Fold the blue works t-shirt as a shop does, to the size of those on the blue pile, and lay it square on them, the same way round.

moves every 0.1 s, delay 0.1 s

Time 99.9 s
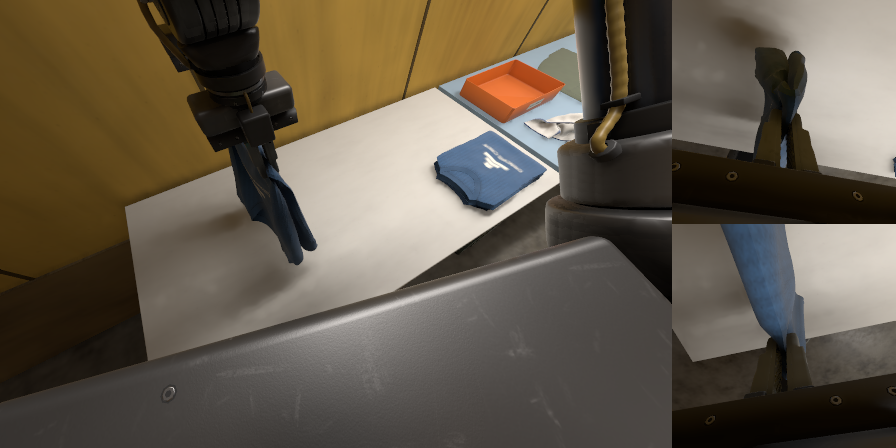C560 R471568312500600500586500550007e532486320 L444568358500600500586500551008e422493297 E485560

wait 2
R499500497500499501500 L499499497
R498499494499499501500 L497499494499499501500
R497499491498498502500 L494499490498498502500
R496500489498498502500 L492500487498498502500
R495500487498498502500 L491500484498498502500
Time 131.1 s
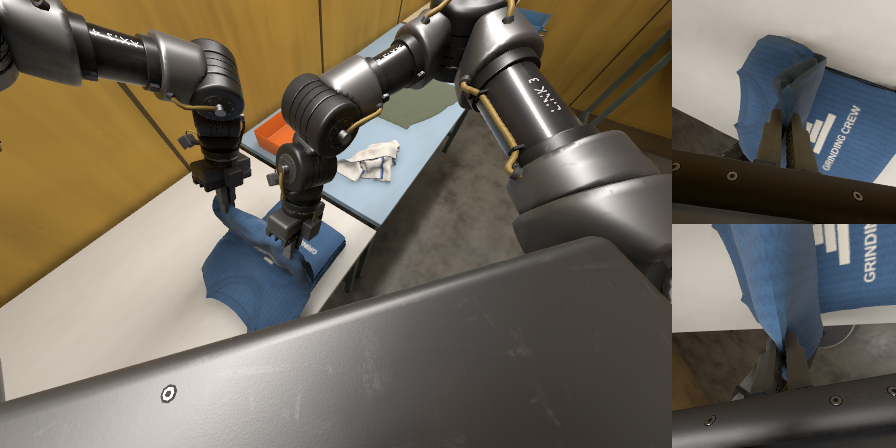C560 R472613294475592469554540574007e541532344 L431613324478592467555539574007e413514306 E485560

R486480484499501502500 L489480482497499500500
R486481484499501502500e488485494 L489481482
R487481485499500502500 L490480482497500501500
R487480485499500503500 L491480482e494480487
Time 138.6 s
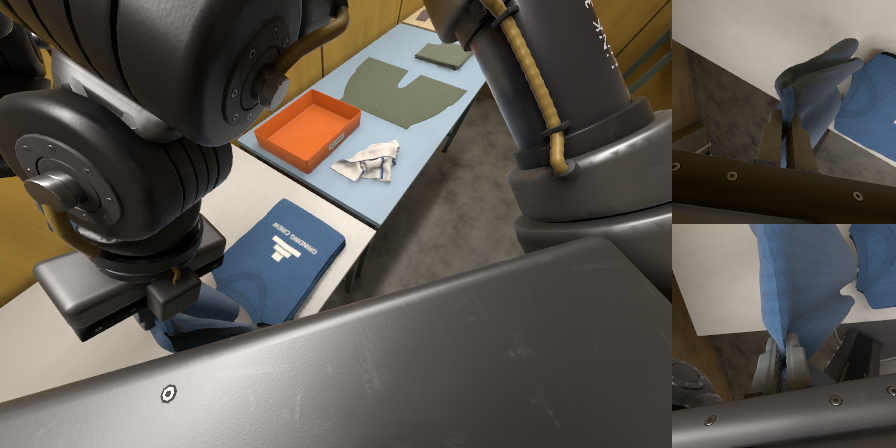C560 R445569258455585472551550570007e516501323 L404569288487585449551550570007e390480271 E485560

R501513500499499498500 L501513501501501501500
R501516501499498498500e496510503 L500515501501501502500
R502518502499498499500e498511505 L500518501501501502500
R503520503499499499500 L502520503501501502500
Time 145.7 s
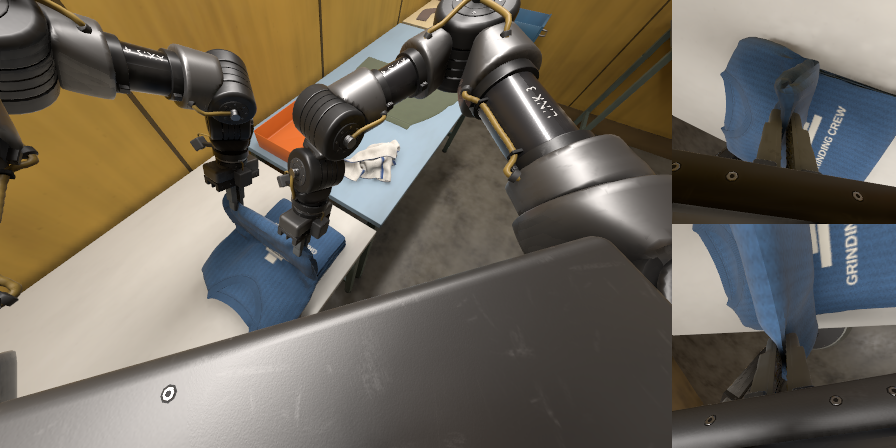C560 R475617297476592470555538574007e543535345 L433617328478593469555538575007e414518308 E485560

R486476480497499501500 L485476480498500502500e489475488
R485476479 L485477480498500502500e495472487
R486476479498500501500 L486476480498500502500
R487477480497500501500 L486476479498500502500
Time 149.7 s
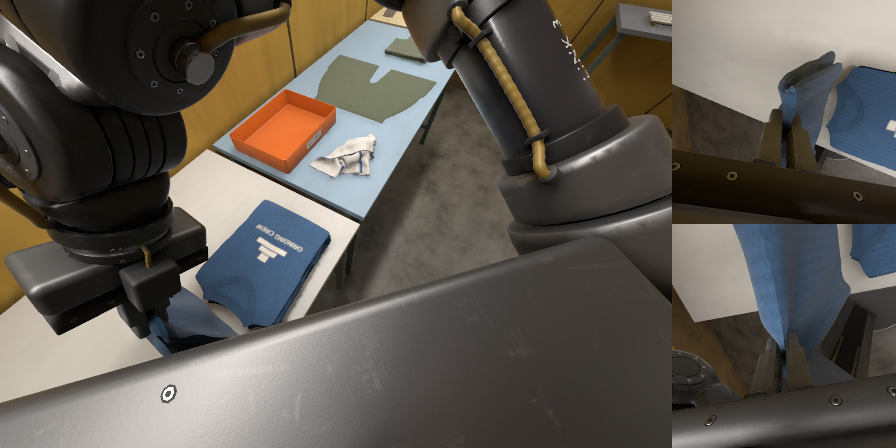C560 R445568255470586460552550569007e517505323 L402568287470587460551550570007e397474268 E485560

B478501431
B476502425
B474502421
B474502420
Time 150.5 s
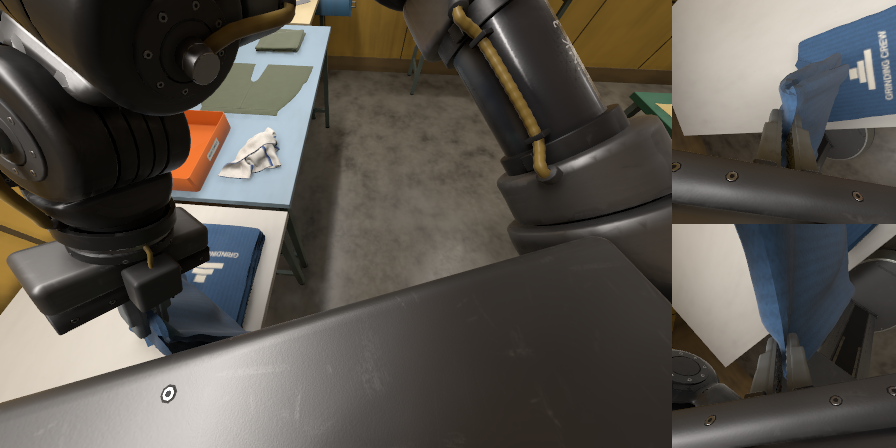C560 R445568255470586459551551569007e517505323 L402568287470587460551550570007e397474269 E485560

B478502430
B480502437
B482501444
L499500499 B484501453
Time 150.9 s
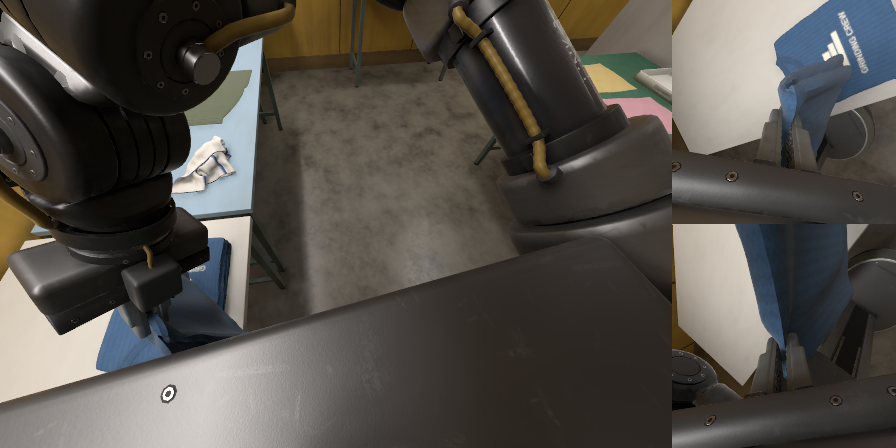C560 R445568255470586459551551569007e516505323 L402568287470587460551550570007e397474268 E485560

R498500500500500499500 B487501461
B491501471
R499500500 B494501481
B497501491
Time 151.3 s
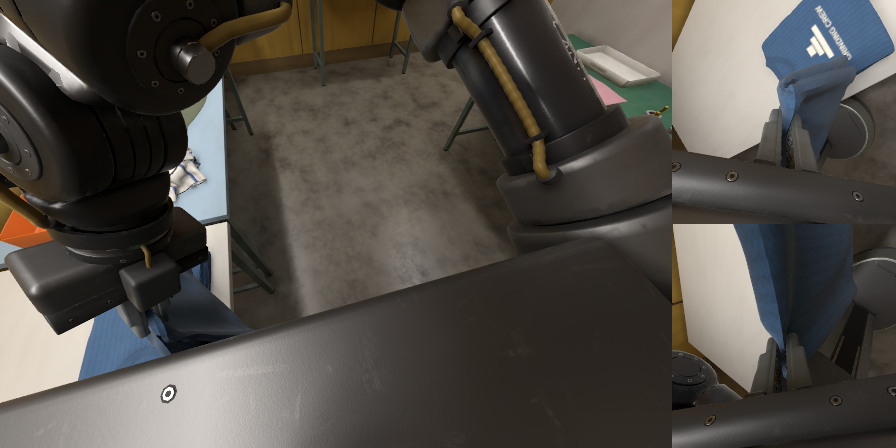C560 R445568255471587460552550570007e514505324 L402568287470587460551550570007e396474268 E485560

R499500500 L499500500 B497501498
B491501500
B483501500
B474501502
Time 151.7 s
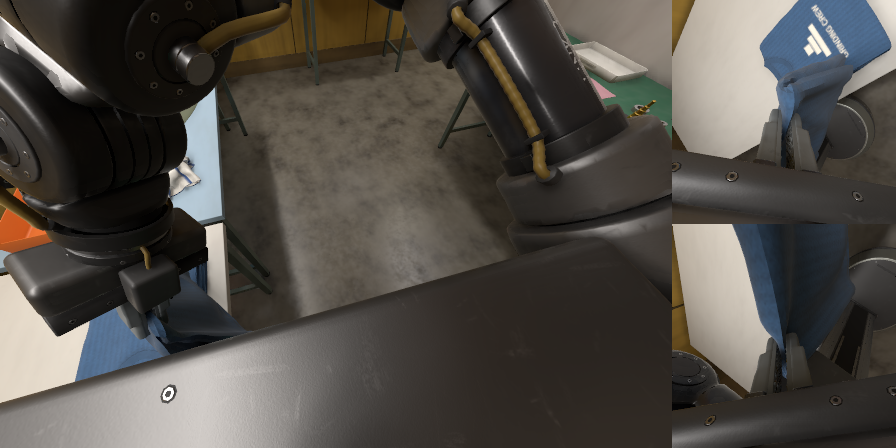C560 R445568255471586459552550569007e514505322 L402569286470587460551550570007e397474265 E485560

L502498495 B467500504
B460500505
B453500504
B447500503
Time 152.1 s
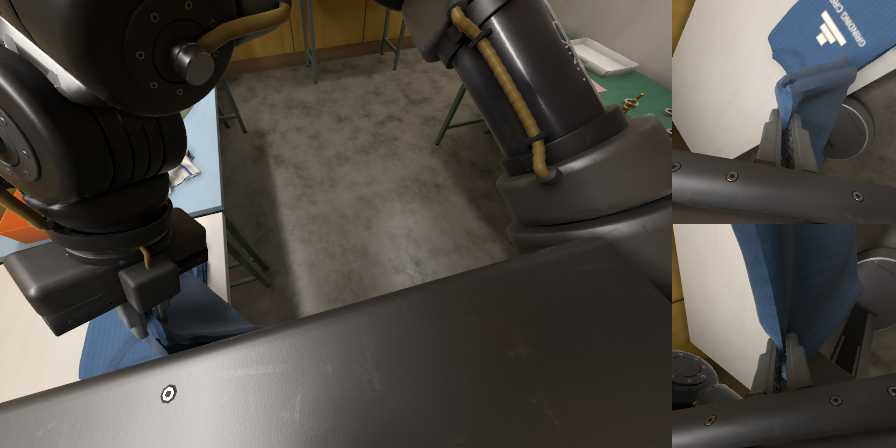C560 R445568255471586459552550569007e513505324 L402568287470587460551550570007e395474267 E485560

B442500503
B438500503
B433500503
B431500503
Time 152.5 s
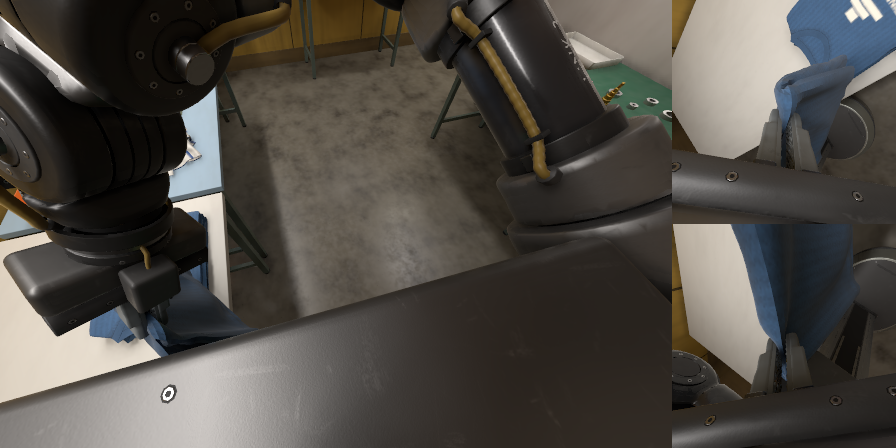C560 R445568255471587459552550569007e514505320 L402568287470587460551550570007e397474263 E485560

B429499502
B427499502
B427499501
B429499500
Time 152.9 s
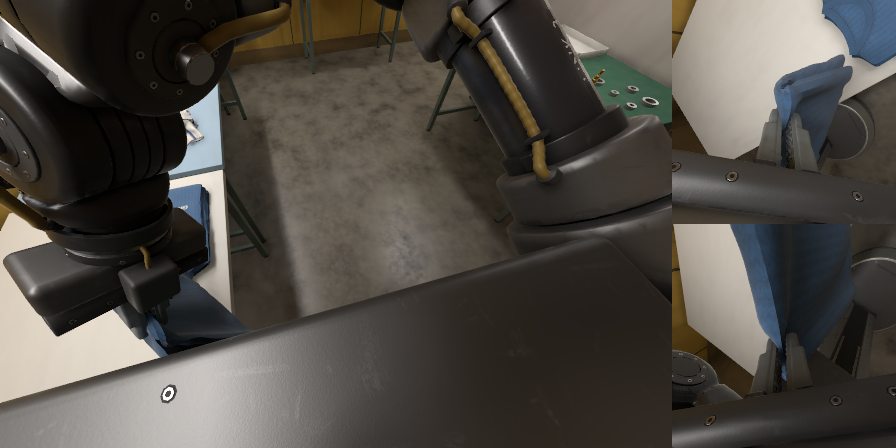C560 R445568255471587459552550569007e515505320 L402568287470587460551550570007e397474263 E485560

B431500500
B434500499
B437500500
B442499501
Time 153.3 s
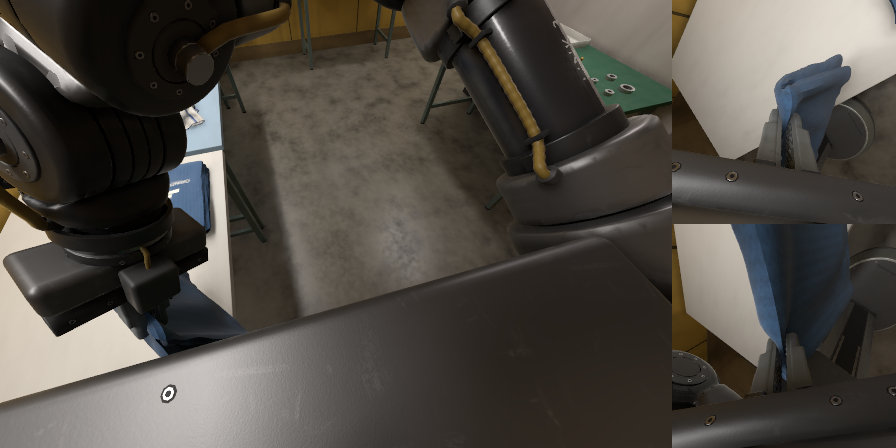C560 R445568255471587460552550570007e514505321 L402568287470587460551550570007e396474264 E485560

B447499501
B453500499
B459500498
B467500499
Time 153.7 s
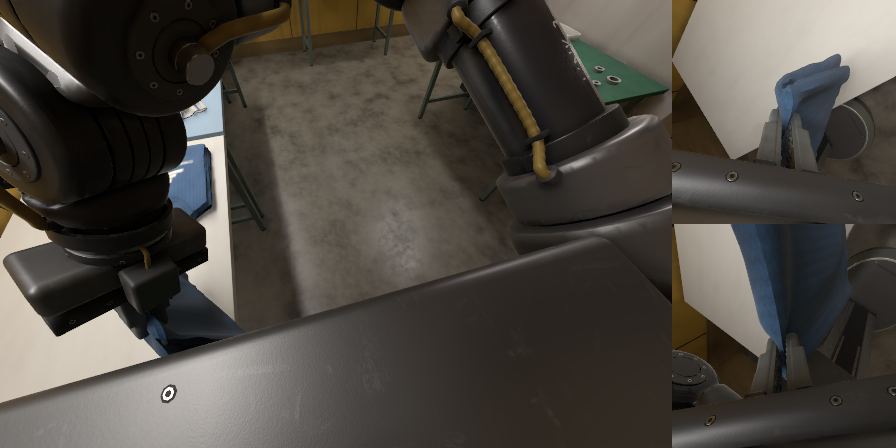C560 R445568255471587460552550570007e514505323 L402568287470587460551550570007e396474266 E485560

B474500500
B482500500
B490500500
B497500502
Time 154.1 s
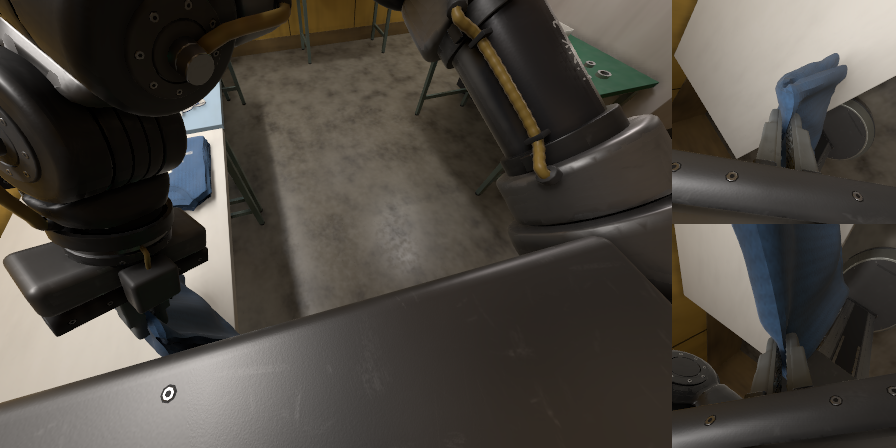C560 R445568255470587460552550570007e513505325 L402568287470587460551550570007e395474267 E485560

B503500508
B506500518
B509500528
B512500539
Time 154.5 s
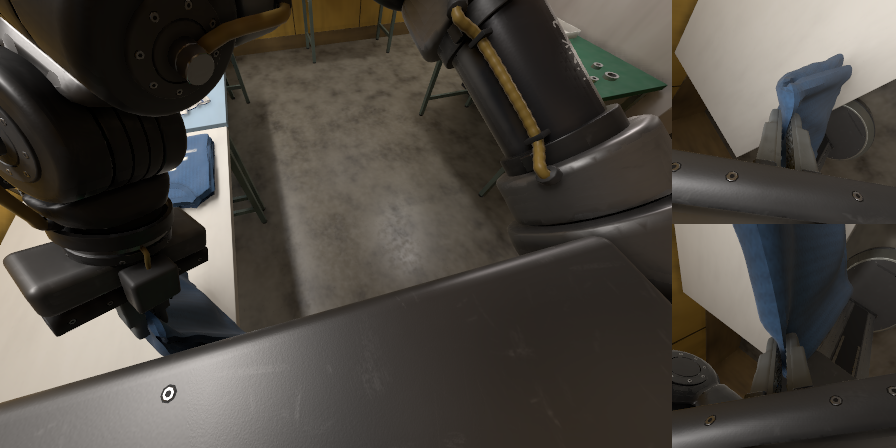C560 R445568255470586459552550569007e511505324 L402568287470587460551550570007e394474266 E485560

L498500498 B515500548
B517501557
R499500500 L499500500 B519501564
B521501569
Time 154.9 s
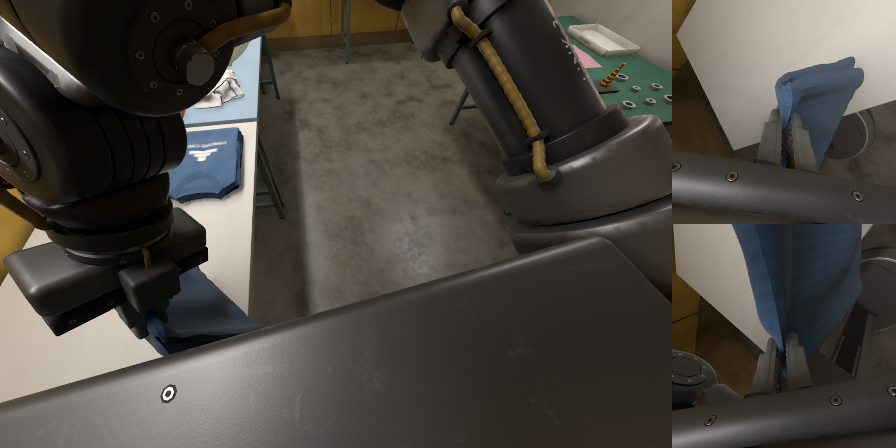C560 R445568255471587459552550569007e510505325 L402568286470587460551550570007e394474265 E485560

R500500499500499500500 B523501575
B524501579
L499500499 B524501580
L499500499500499500500 B525502582
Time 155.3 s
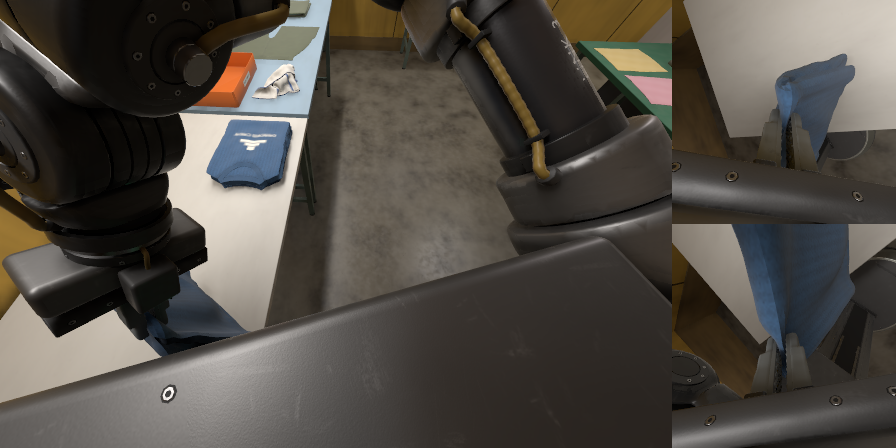C560 R445568255471587459551550570007e510505325 L402568286470587460551550570007e394474265 E485560

R500499499 B525502582
B524502580
B522501574
B522501571
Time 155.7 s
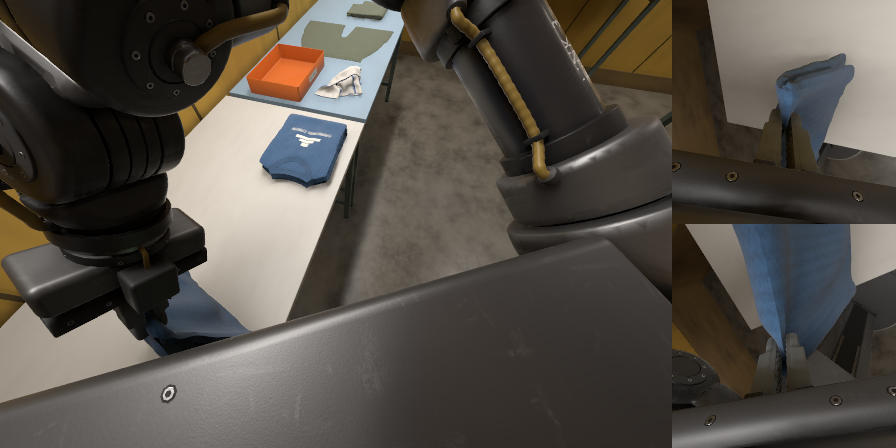C560 R445568255471587459551550570007e510505325 L402568286471587460551550570007e394474265 E485560

L502499499 B520501566
B518501559
B515501550
L501499500 B512501540
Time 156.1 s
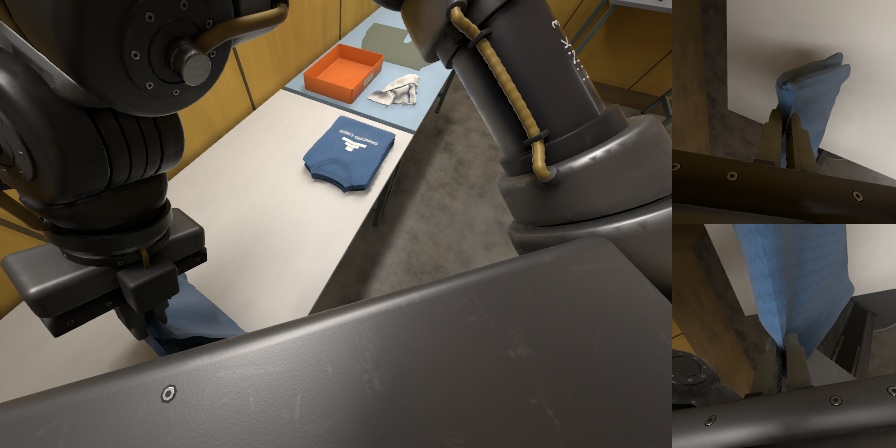C560 R445568255471587459551550570007e511505325 L402568286471587460551550570007e394474266 E485560

B509500531
R502499500 B506500519
B503500510
L502499501
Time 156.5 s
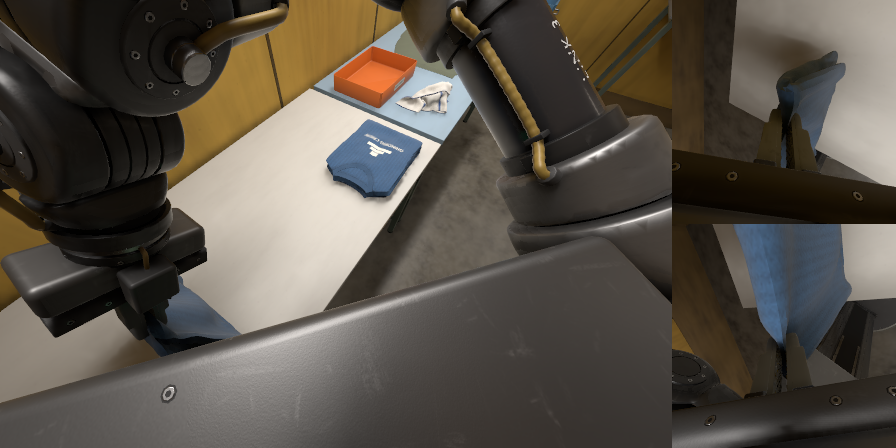C560 R445568255471587459551550570007e513505324 L402568286471587460551550570007e395474267 E485560

hold
hold
hold
hold
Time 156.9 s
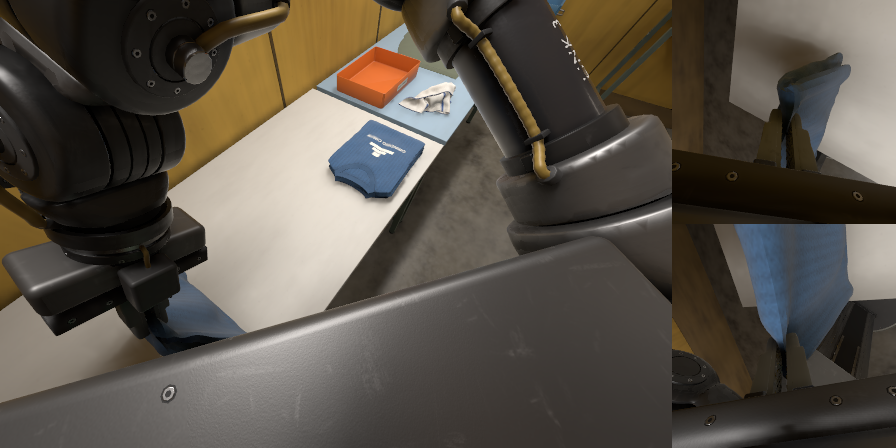C560 R445568255471587459551550570007e513505324 L402568287471587460551550570007e395474267 E485560

hold
hold
hold
hold
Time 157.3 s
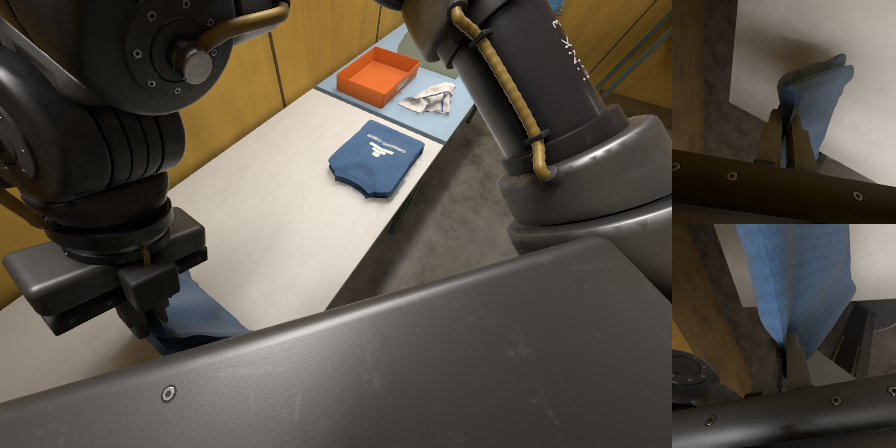C560 R445568255471587459551550570007e513505324 L402568287471587460551550570007e396474267 E485560

hold
hold
hold
hold
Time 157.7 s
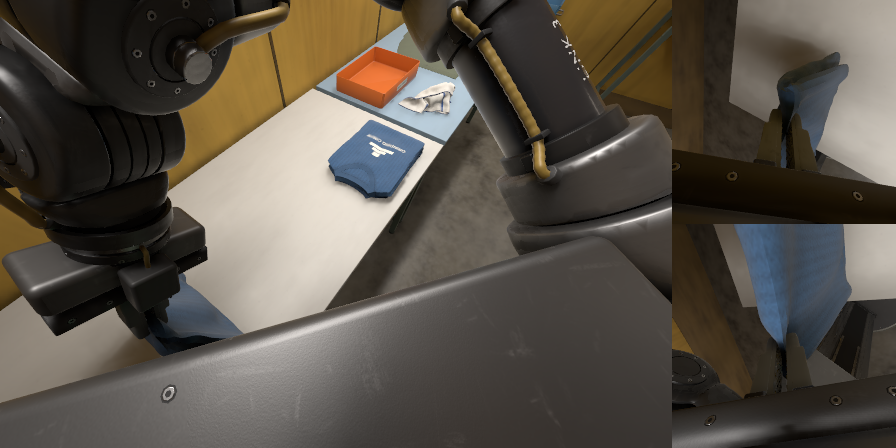C560 R445568255471587459551550570007e513505324 L402568287471587460551550570007e396474267 E485560

hold
hold
hold
hold
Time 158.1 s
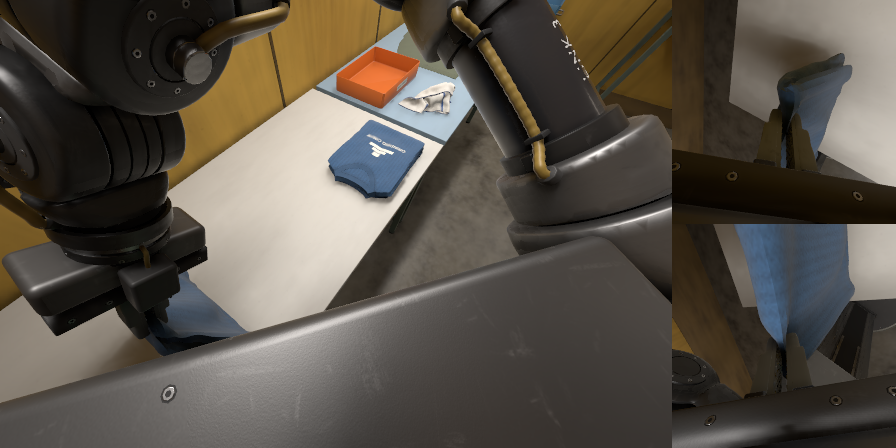C560 R445568255471587459551550570007e513505324 L402568287471587460551550570007e396474267 E485560

hold
hold
hold
hold
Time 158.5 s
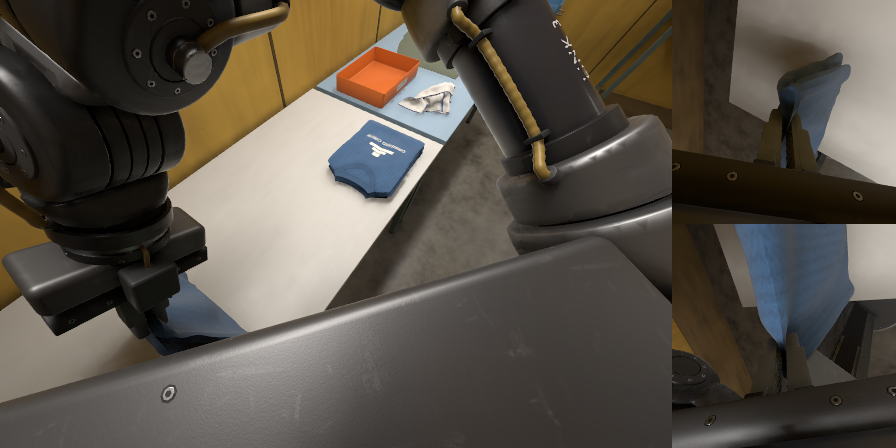C560 R445568255471587459551550570007e513505324 L402568287471587460551550570007e396474267 E485560

hold
hold
R500504500 L500503500
R499508500501501501500 L501508500500501500500
R499512500 L501512500
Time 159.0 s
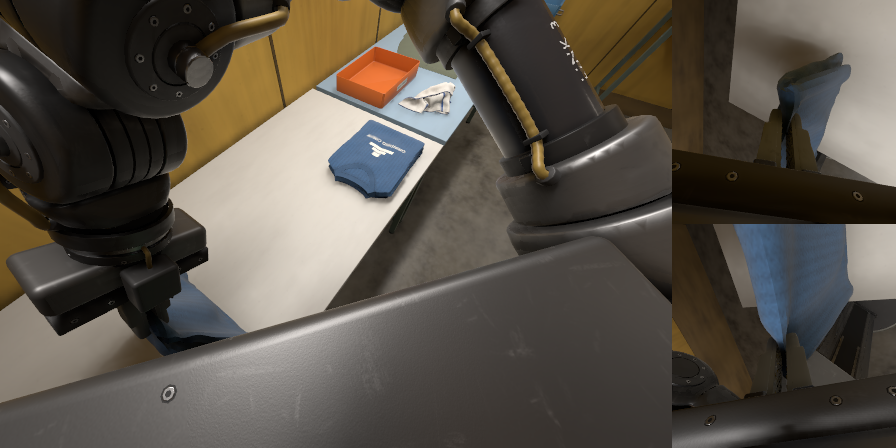C560 R445569255471587459551550570007e513505324 L402569287470587460551550570007e395474267 E485560

R500514500 L500515500
R501518500 L500518500
R501521500 L500521500
R501524501 L501523501
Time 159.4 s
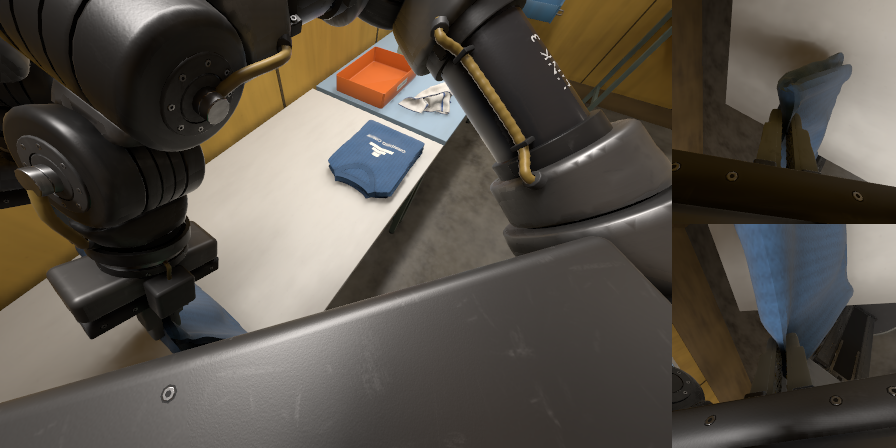C560 R444577255470587460552550570007e511510326 L402577287470587460552550570007e393479272 E485560

R501526502 L502526501
R504527505 L504527505
R508526510 L507526510e506517522
R512526515 L512526514
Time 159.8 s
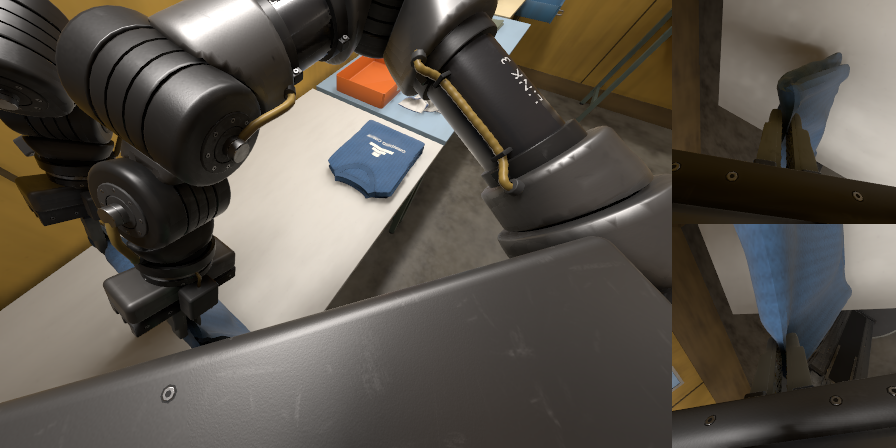C560 R446588257470587460552550570007e511518329 L404588289470587460552550569007e393486281 E485560

R515525517 L514525517
R515524518 L515524518501500499500e504525524
R514523518501500499500 L515523518e501527522
R514520519502500498500 L514520519502500499500
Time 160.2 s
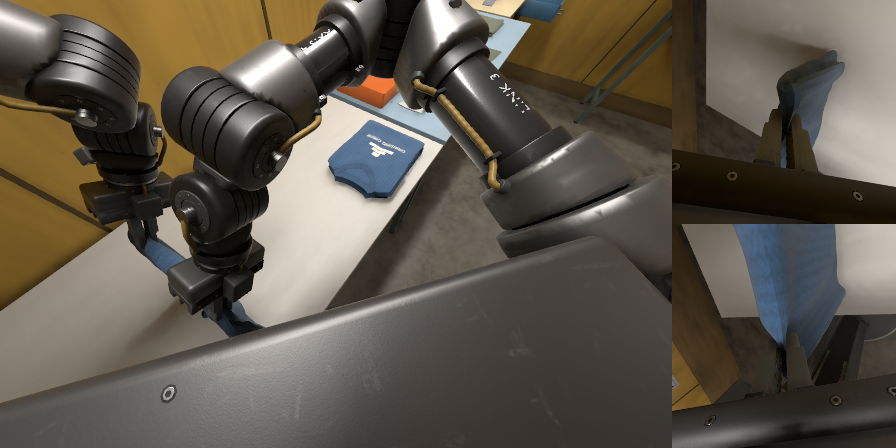C560 R452599264470587460552550570007e516526334 L409599296471587460552549570007e395496290 E485560

R515518520502500498500 L515518520503500499500
R518515521502499499500 L518515521503500498500
R520514523503500498500 L520514522503500498500
R519514524503500498500e519500508 L519514524
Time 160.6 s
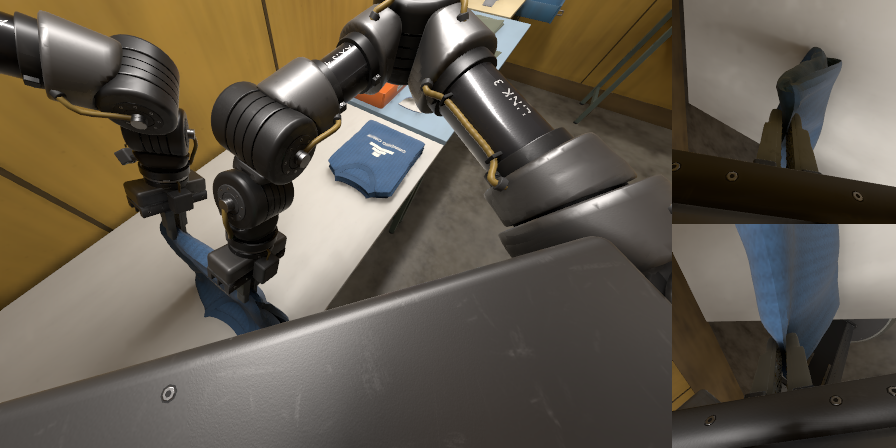C560 R459605273472589463553546571007e523530339 L416605305473589463553546571007e400503297 E485560

R518515523503500498500e519502508 L518515524503500498500
R517516522503500498500 L517516522503500498500
R517517522503500498500 L517517521503500498500
R516518521503500498500 L516518520503500498500
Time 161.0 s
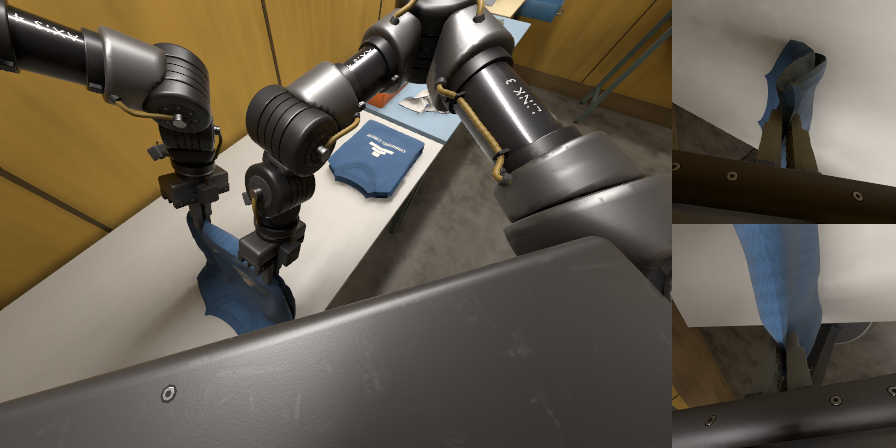C560 R466612283475591467554542573007e531532342 L424612314475591466554542573007e407509303 E485560

R516519520 L516519520503500498500
R515520519502500498500 L515520520503500498500
R515521519503500498500 L515521520503500498500e508523511
R515522519503499498500 L515522519503500498500e508526511
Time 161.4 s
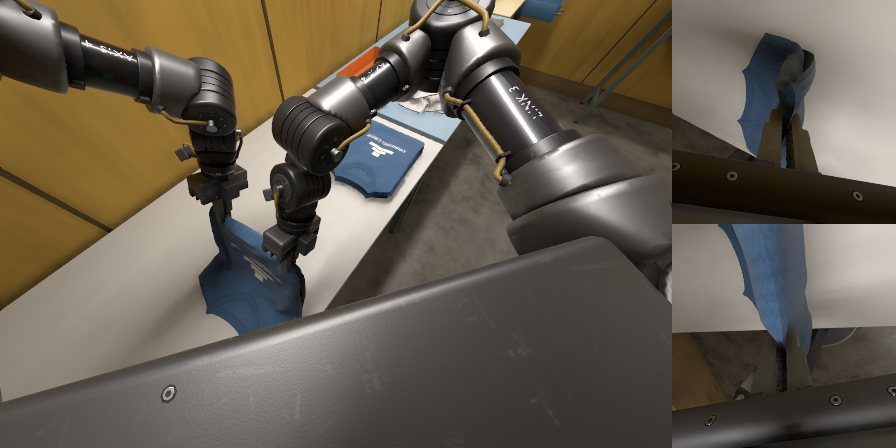C560 R472619290477592469555539574007e536535344 L429619321477592469555539574007e411514306 E485560

R515523519503499498500 L514523518503500498500
R514523519503500498500 L514523518503500498500
R514522518503500498500 L515523518504500498500
R515523518503500498500 L515523518504500498500
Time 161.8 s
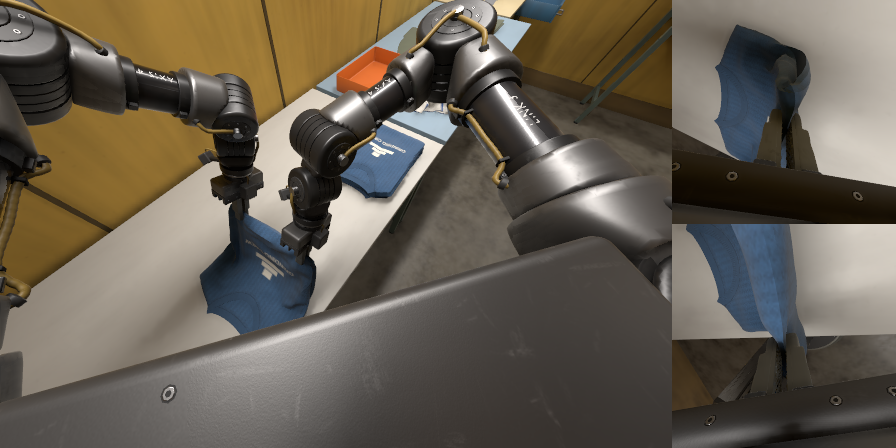C560 R479630299480594473556534576007e543542346 L436630330480594473557534575007e417527311 E485560

R514523518504500498500 L514523518504500498500e507525506
R514524518505500497500 L514524518504500497500e506526505
R513523517505500497500e503508501 L513524517504499497500
R513523517505500497500e503508501 L513524517505499497500e506522504
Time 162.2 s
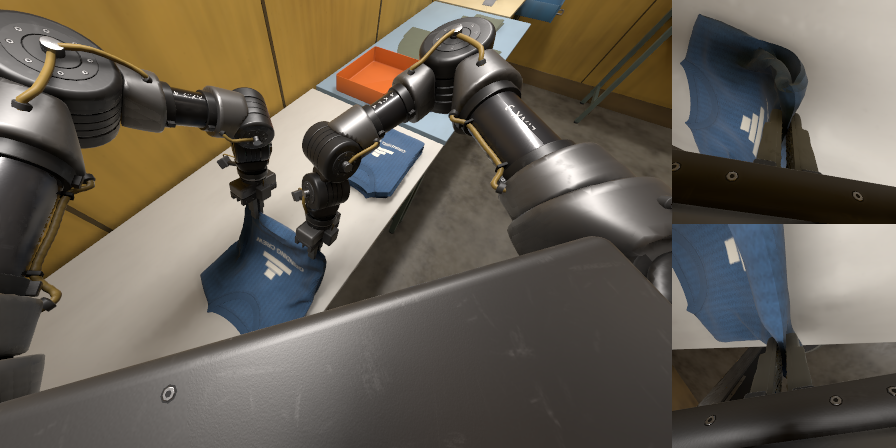C560 R484640306483596478557527577007e546547346 L442640337484596477557528577007e422537313 E485560

R513524517504500496500e502508500 L514523517506500497500e503527503
R513525517505500496500 L513524516505500497500
R513524517505500497500 L513525517505500496500
R513524516505500497500 L513524518505500496500e508524500
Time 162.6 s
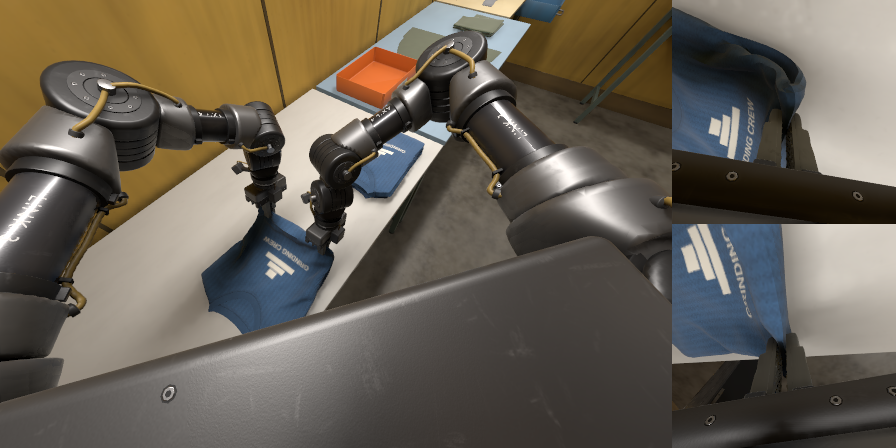C560 R490650313488598484558520579007e547552346 L448650344488598484558520579007e425548314 E485560

R514524517504500497500 L513524517505500497500e510526500
R513523516504500497500 L513523516504500498500e514526498
R512522515504500498500 L513522515504500498500e515525498
R511519514503500498500 L511519514504500498500e513524498
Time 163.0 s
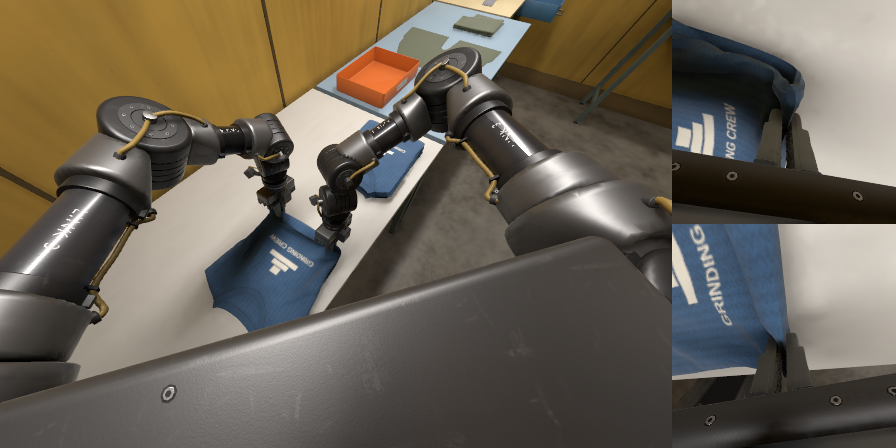C560 R495660320492599489559514580007e548557346 L453660351492599489559514580007e431559314 E485560

R510515513503500498500 L510516513503500498500
R509511512 L509512512502500498500
R508508510502500499500 L509509510502500499500
R507506509502500499500 L507505509502500499500
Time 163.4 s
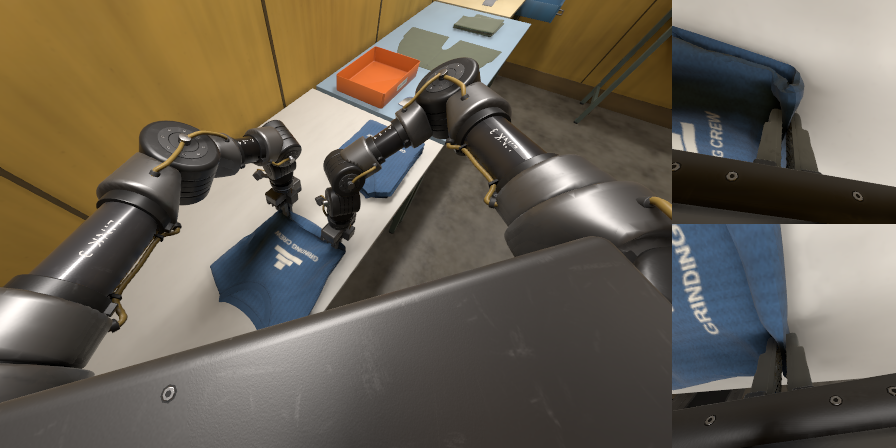C560 R499665325494599492559510580007e550560346 L457665356494599492559510580007e438565313 E485560

R505503507 L506503507e511509497
R503502504 Le506507497
L501501501501500500500
hold
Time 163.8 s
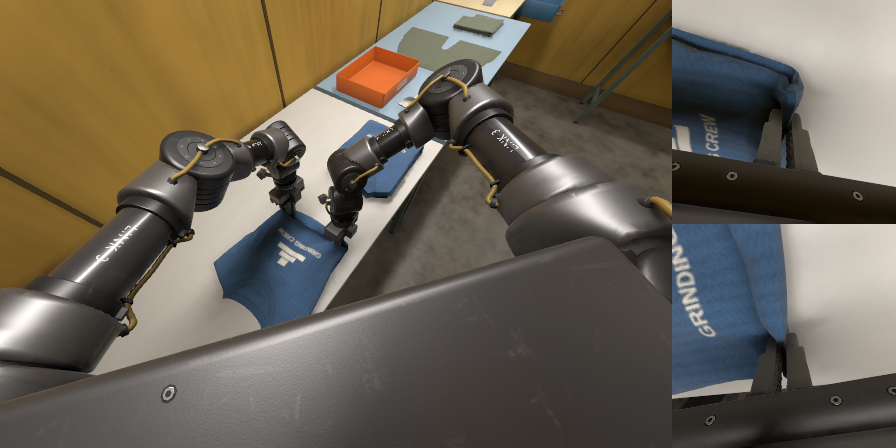C560 R500666326494600493559509580007e551560346 L458666358495600493559509580007e441568312 E485560

hold
hold
hold
R500500500500500500515 L500500501500500500515
hold
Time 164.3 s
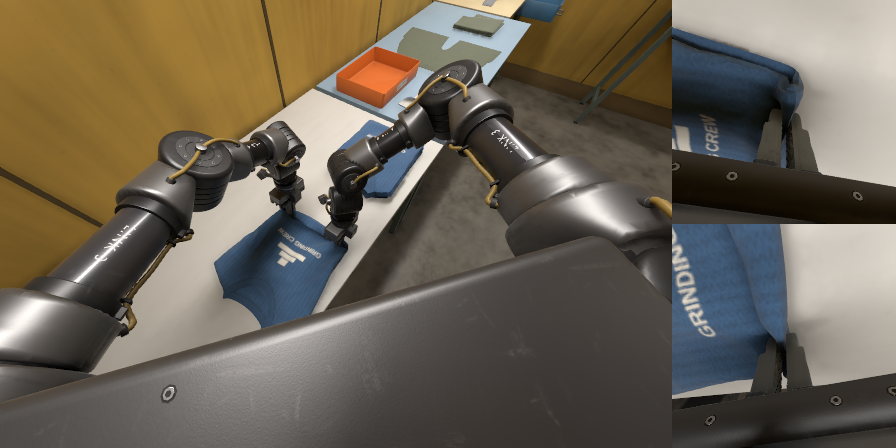C560 R501666326494600493559509580007e551560346 L458666358495600493559509580007e441568312 E485560

L500500500
hold
hold
hold
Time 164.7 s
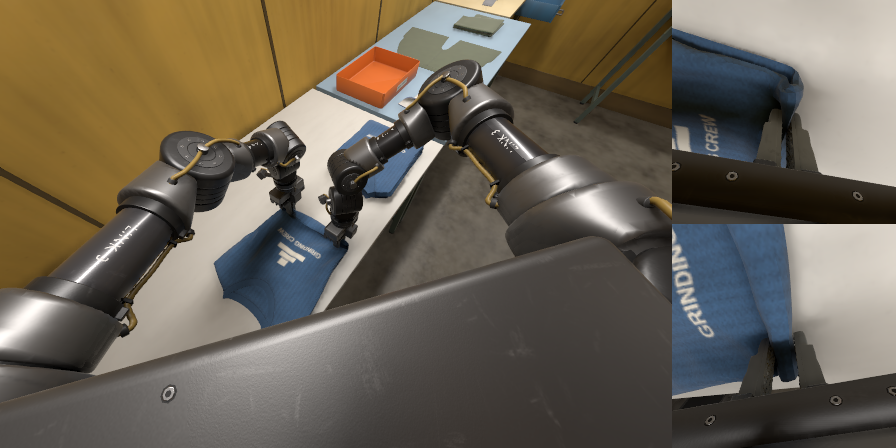C560 R501666326494600493559509580022e551560346 L458666358495600493559509580016e441568312 E485560

hold
hold
R501499501501500499515 L501500501501500499516
R503499504503500498500 L502500503502500498500
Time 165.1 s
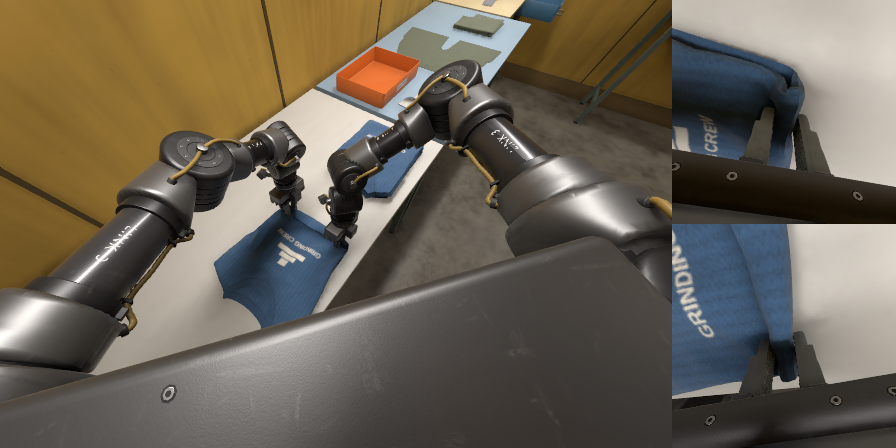C560 R501666327495600493559509580022e551560346 L459666358495600493559508580036e440568312 E485560

R504498506504500497531 L503499506504500497517
R505498507505500496500 L505498507505500496500
R505496507506500496524 L505496507506500496512
R504493506506500496500 L505493506506500496500
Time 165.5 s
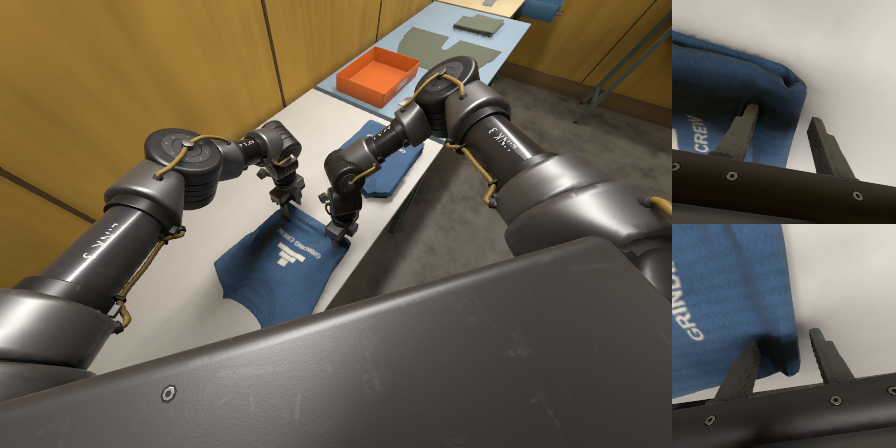C560 R503665329500600500559500581064e548558346 L460665360500600500560500580064e435567313 E485560

R503487504505501496500 L504487504505500496500
R502481502504500497500 L503480503504500497500
R500472500502500498500 L500472500
R499464497 L498464497
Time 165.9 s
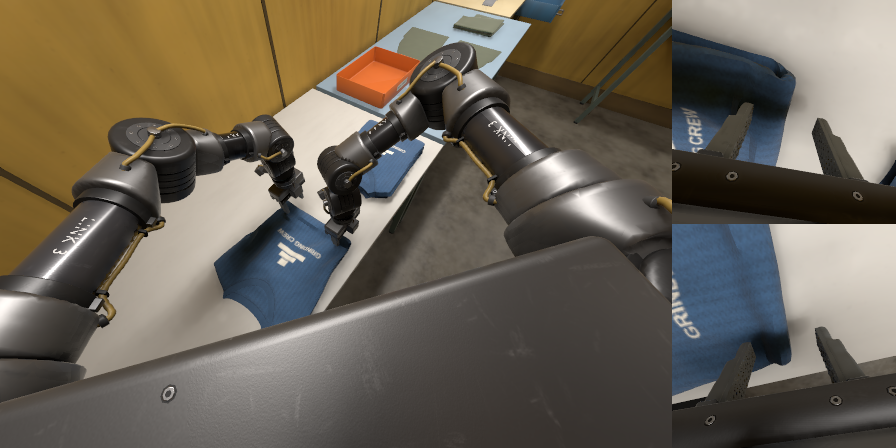C560 R504658330504600506559493580064e546552346 L462658362504600505559493580064e427561314 E485560

R498468496 L498468496
R499484497 L499483498
hold
R500501501
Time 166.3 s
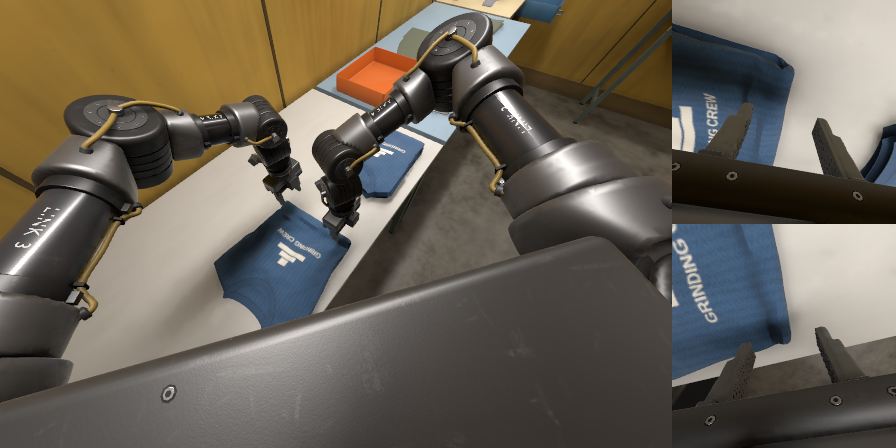C560 R503649330504600506560493580064e545545347 L461649361504600506559493580064e423555314 E485560

hold
hold
hold
R500499498 L499500499
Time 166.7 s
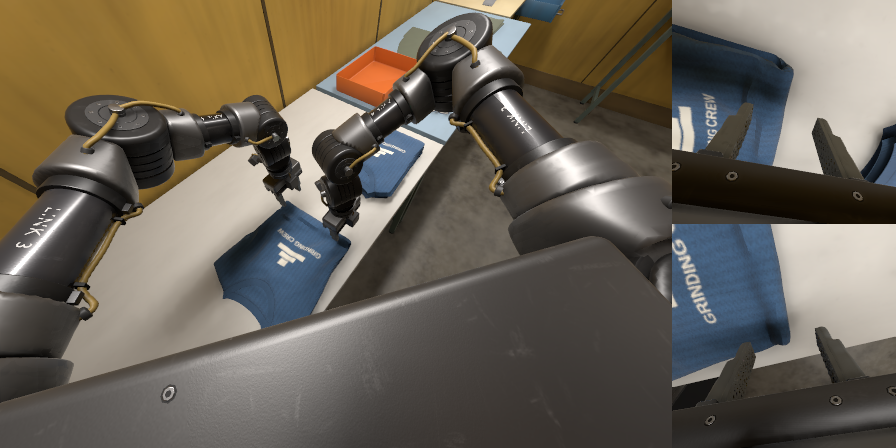C560 R503649330504600506560493580064e545545346 L461649361504600505559493580064e423555314 E485560

L499500499
hold
R499500500
hold
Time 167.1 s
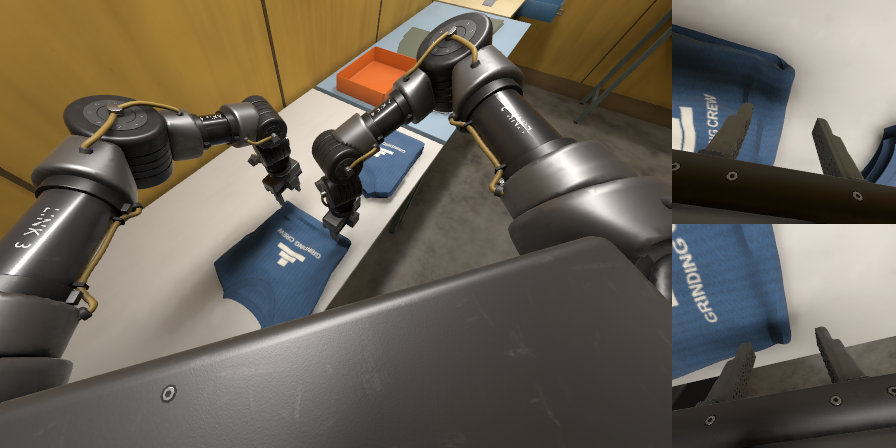C560 R503649329504600505560493580064e545545346 L461650361504600505559493580064e423555314 E485560

hold
R501500500 L501500500
B491500501
B477500500
B462500499
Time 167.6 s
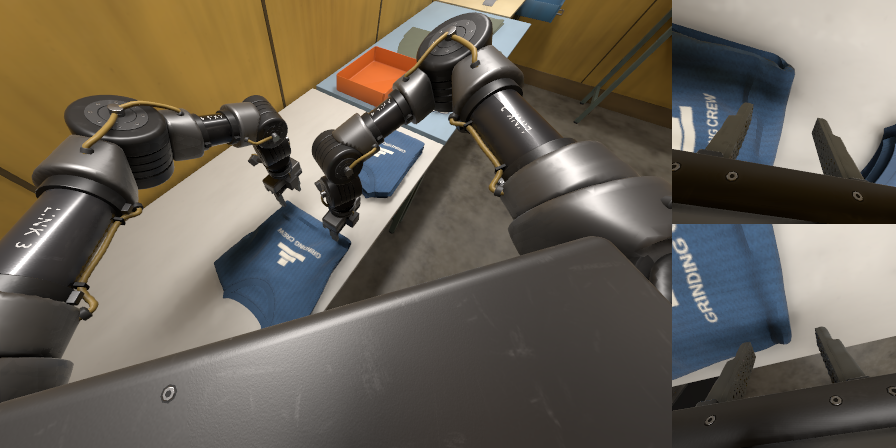C560 R503650328504600505560493580064e546545343 L461650360504600505559494580064e424555310 E485560

B451500499
B445500499
B447500499
B454500499
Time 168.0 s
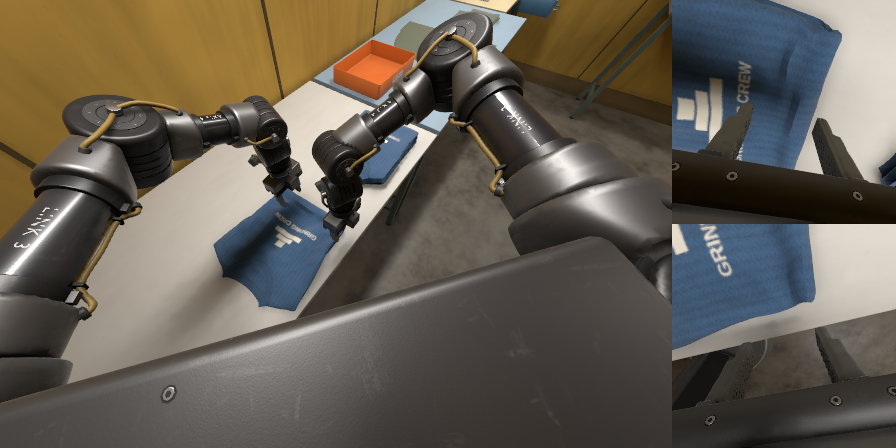C560 R503649329504600506559493580064e546545344 L461649361504600505559493580064e423555312 E485560

B466500500
L498504506 B482500500
hold
hold
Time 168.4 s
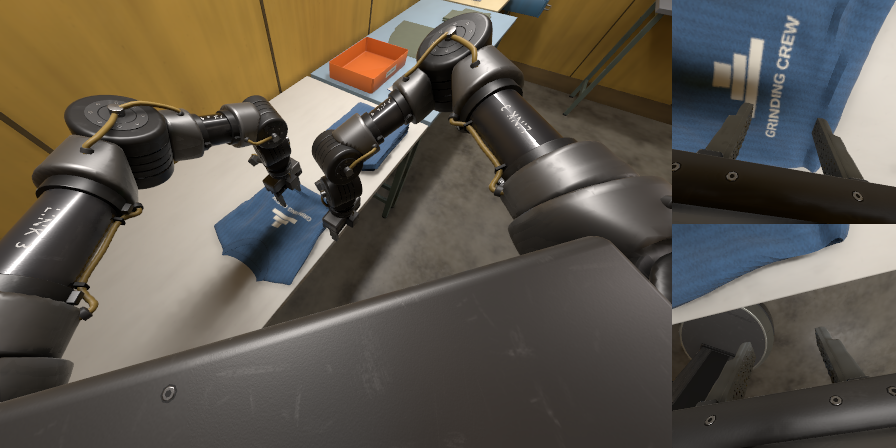C560 R503649330504600506560493580064e545545347 L461649361504600506559493580064e423555315 E485560

hold
hold
L500499498
L499499494500498500500
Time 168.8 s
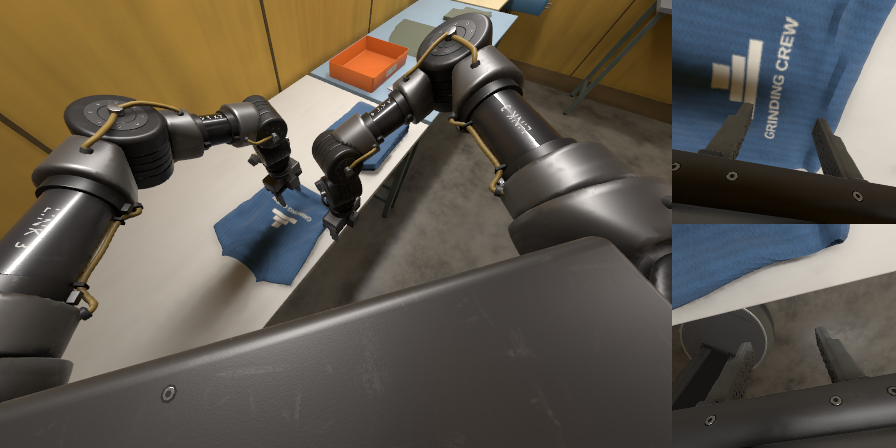C560 R503649329504600506560493580064e545545346 L461649361504600505559493580064e423555314 E485560

L497500489500495500500
L495499483500492500500
L494499477499490500497
L493498470499488500500
